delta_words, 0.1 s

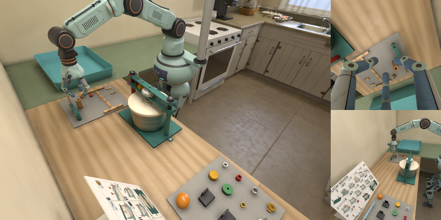R -382 486 672, 0 100 1, -95 0 32, 41, tips 0 -29 146, 25 14 147, -24 14 146. Base. Camera 661, 5 64 76, 100 -7 0

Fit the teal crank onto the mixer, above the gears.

R left 22 down 26 near 10 tipnear 1 cw 19 tipleft 1 close 1t500500500i500500500m500500500 B500500500
